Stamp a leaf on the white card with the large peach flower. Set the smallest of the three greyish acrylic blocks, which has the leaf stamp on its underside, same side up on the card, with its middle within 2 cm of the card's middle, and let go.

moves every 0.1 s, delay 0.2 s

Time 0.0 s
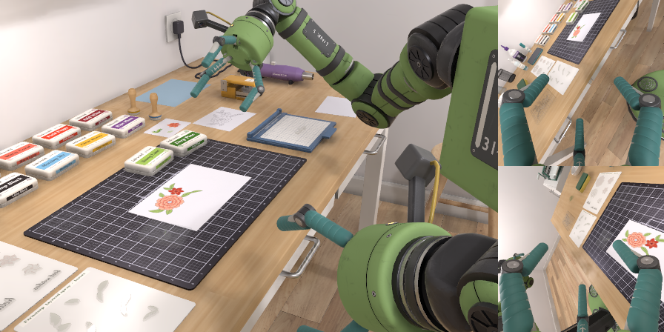C526 R485571464454549426435537566102e565588502 L516578353460551576590506544102e586594284

hold
R498501498500504498500
R496503495501511494500
R493507490502517491500
R491510486503521488500
R489511484504522488500
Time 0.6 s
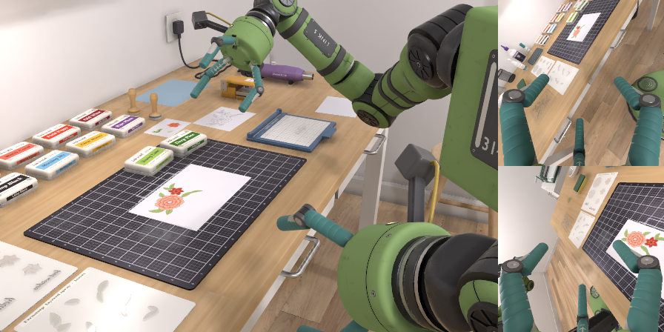C526 R484572463450552431442540571102e566588503 L516578353460551576590506544102e586594284

R489512483504522488500
R489513482503522488500
R489514482503522488500
R489514482503522488500
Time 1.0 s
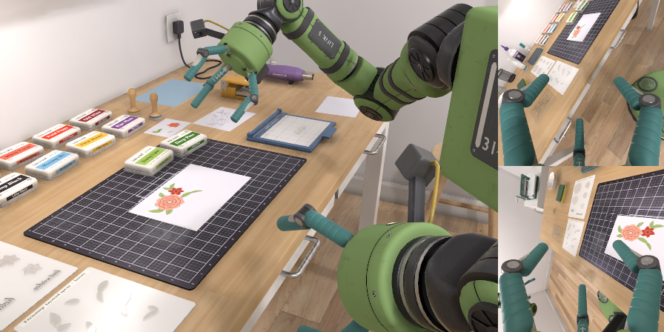C526 R481576458443562446466542584102e565585505 L516578353460551576590506544102e586594284

R489514482503522488500
R490515483503523488500
R491515483503523488500
R491515483503523488500
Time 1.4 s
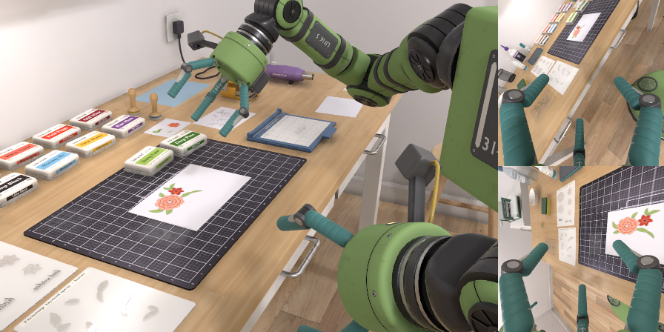C526 R478580452441571462492542590102e560577508 L516578353460551576590506544102e586594284

R491515483503522488500
R491515484503522488500
R491516484502523488500
R491517485503523488500
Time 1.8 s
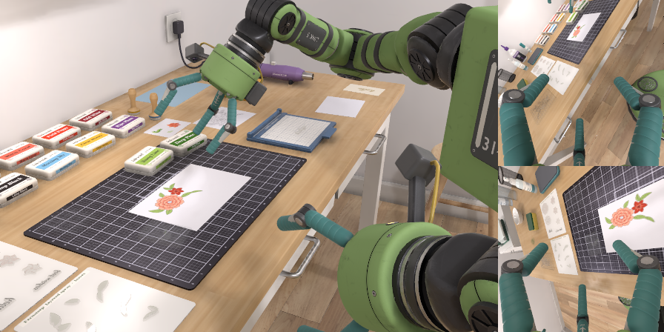C526 R475585447443579478519538591102e549563510 L516578353460551576590506544102e586594284

R492517485503523488500
R492517486503523487500e456420473
R492518486503523487500
R489522484503523488500
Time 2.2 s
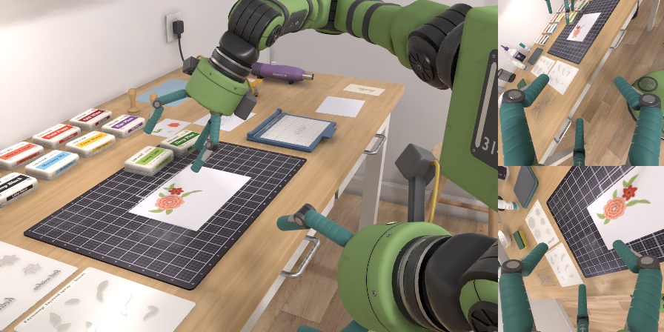C526 R472590443451587495545531584102e536538506 L516578353460552576590506544102e586594284

R486529480503522488500
R486530480502519490500
R488526484501514492500
R492517490501509495500
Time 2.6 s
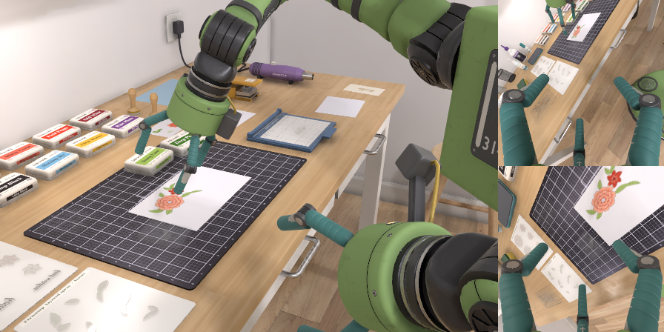C526 R468598437463593508567520571102e521522491 L516578353460552576590506544102e586594284

R496508496500504498500
R499503499
hold
hold
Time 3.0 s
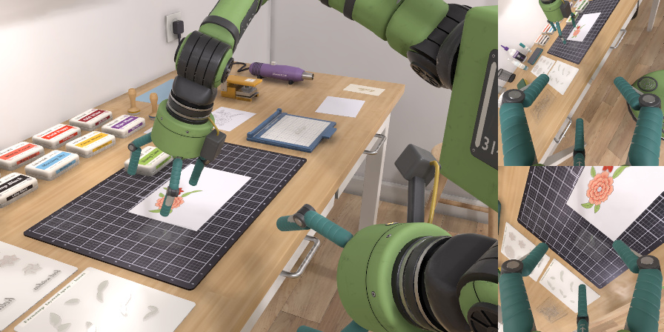C526 R466602435468594512573517566102e516520484 L516578353460551576590506544102e586594284

R498510501
R495520503
R491534504
R489541505e486509486
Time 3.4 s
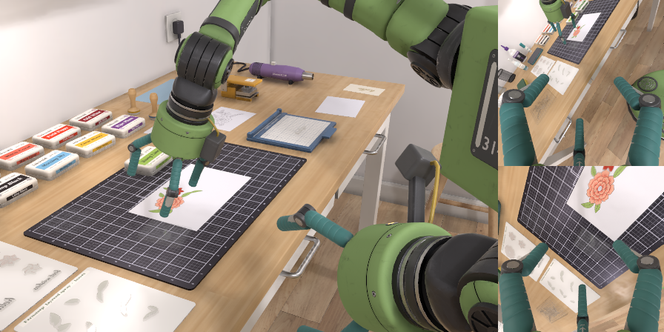C526 R466604435468594511573517566102e515521484 L517578353460551576590506544102e586594284

R489540504e486507484
R491532504e488502484
R494521502e492499488
R497512501e495496490
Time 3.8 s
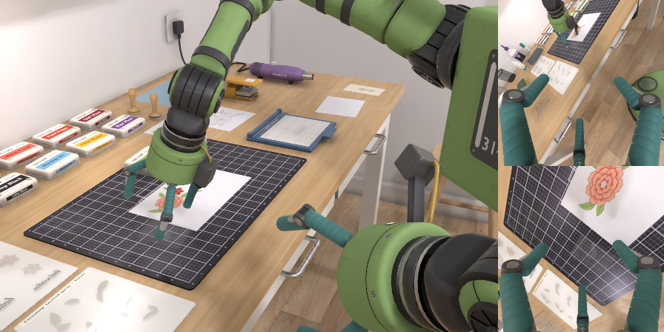C526 R463616437468594512573517566102e511524480 L516578353460552576590506544102e586594284

R499506501e497496493
hold
hold
R500500500500500500460
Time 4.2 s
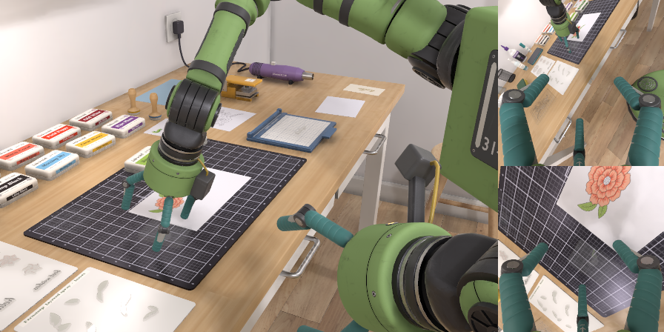C526 R462619437468594511573517566102e510522477 L516578353460551576590506544102e586594284

R500500500500500500460
R500500500500500500460
R500500500500500500460
R500500500500500500460
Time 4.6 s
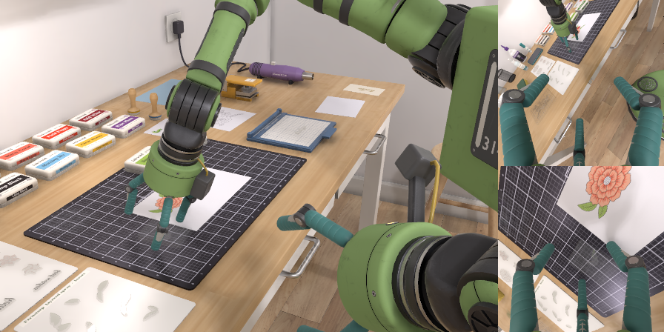C526 R462619437468594511573517566063e510522477 L516578353460551576590506544102e586594284

R500500500500500500490
R500499500500500500490
R500493500500500500490
R500485500
R500475500
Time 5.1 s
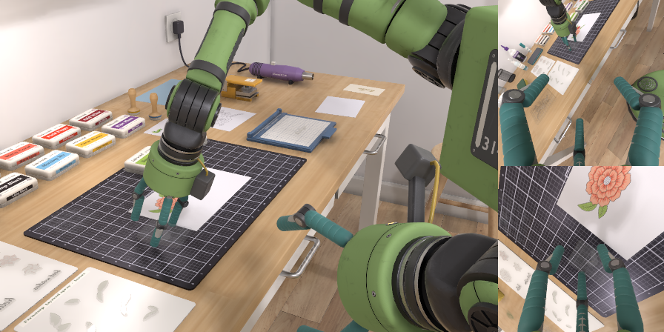C526 R462619437468594511573517566059e510522477 L516578353460551576590506544102e586594284

R501470500
R501476500
hold
R500495500
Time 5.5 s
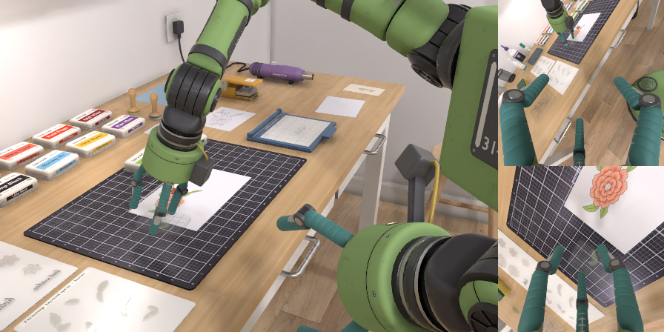C526 R462611437467594511573518566059e513519479 L516578353460551576590506544102e586594284

hold
hold
hold
R502497512
R505496524
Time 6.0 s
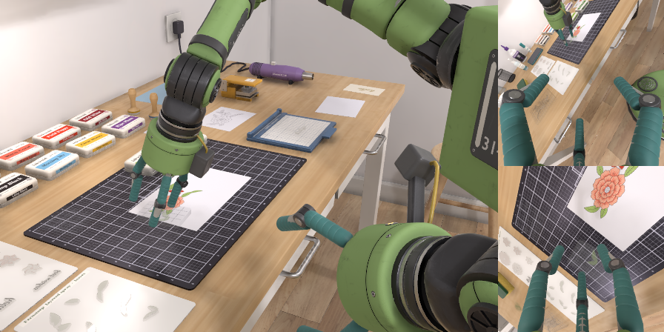C526 R462610437468594511573517566059e513518480 L516578353460551576590506544102e586594284

R509495542
R513496554
R514499561
R515503561
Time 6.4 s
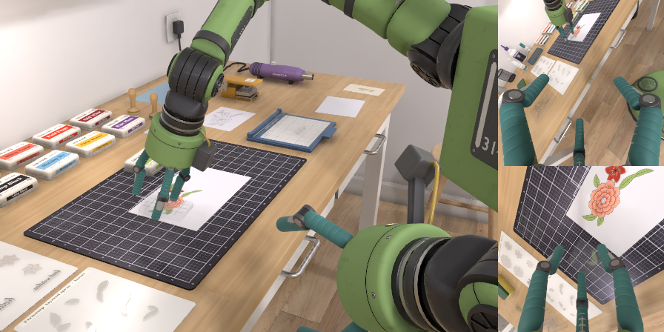C526 R463608445467594511573517566059e520520489 L516578353460551576590506544102e586594284

R513508551
R510511540
R508513531e527543523
R506513525e520529515
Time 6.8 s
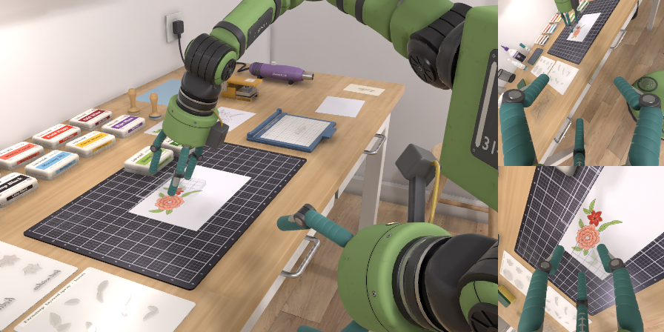C526 R468609462467594510573518566059e533532504 L517578353460551576590506544102e586594284

R506516522e512511507
R505519518
R504520514
R502517509
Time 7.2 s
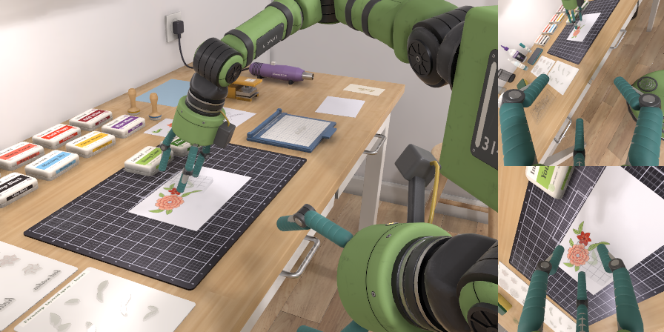C526 R469614470468594511573517566059e539538508 L516578353460551576590506544102e586594284

R501512505
R500507502
hold
hold
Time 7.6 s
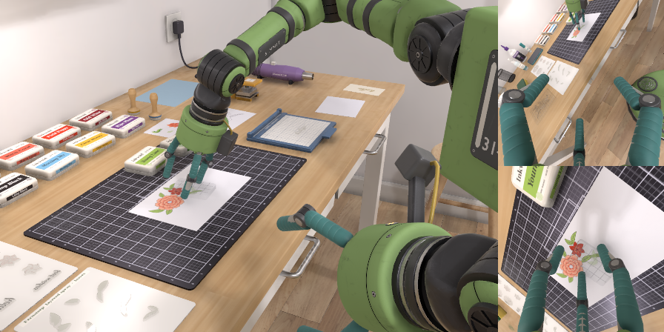C526 R470619473468594511573517566059e539539508 L516578353460551576590506544102e586594284

hold
R500500500500500500540
R500500500500500500540
R500500500500500500540
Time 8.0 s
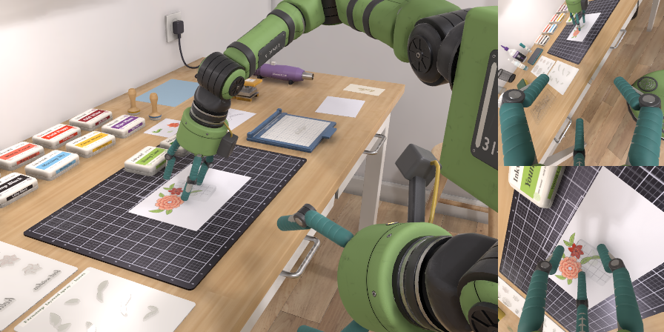C526 R470619473468594511573517566059e539539508 L516578353460551576590506544102e586594284

R500500500500500500527
hold
hold
R500498500
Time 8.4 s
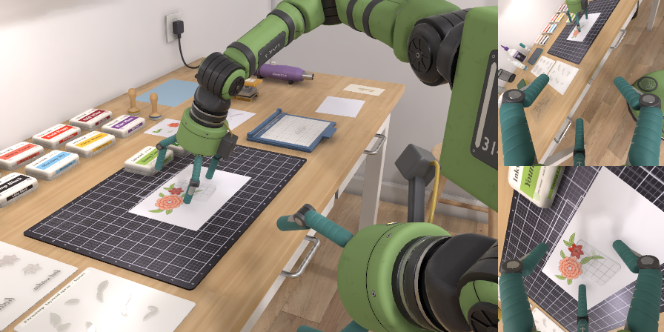C526 R470619473468594511573517566102e539539508 L516578353460551576590506544102e586594284

R502487499
R504471498
R509452496
R514440494
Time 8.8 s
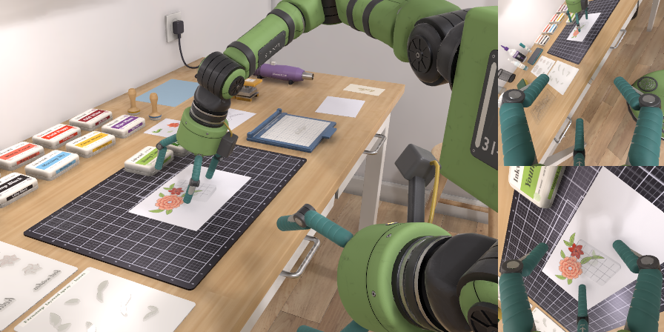C526 R470618473468594511573517566102e539536507 L516578353460551576590506544102e586594284

R518440494
R518449494
R514466497
hold
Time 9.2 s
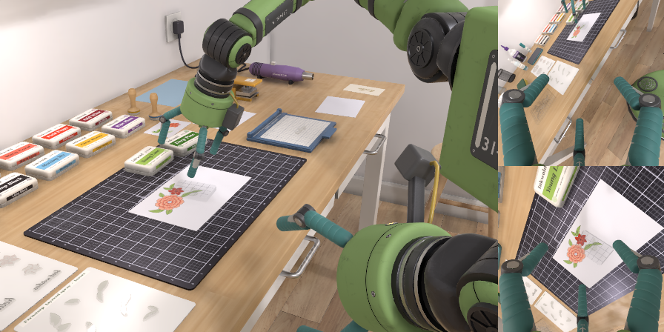C526 R474601472467594511573518566102e545519505 L516578353460551576590506544102e586594284

hold
hold
hold
hold
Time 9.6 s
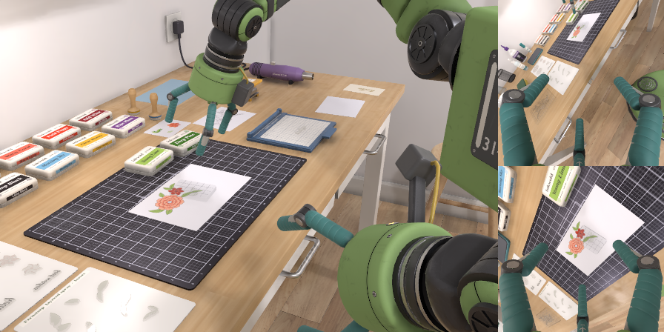C526 R477594471467594511573517566102e547516505 L516578353460551576590506544102e586594284

hold
hold
hold
hold
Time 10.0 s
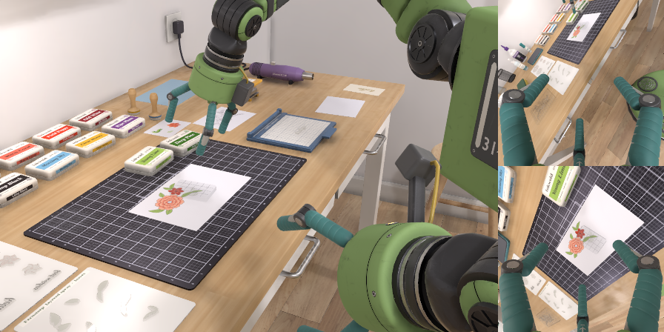C526 R477594471468594511573517566102e547516505 L516578353460551576590506544102e586594284

hold
hold
hold
hold
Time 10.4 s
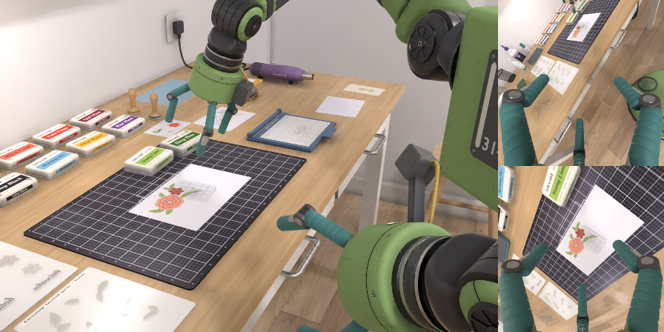C526 R477594471468594511573517566102e547516505 L516578353460551576590506544102e586594284

done
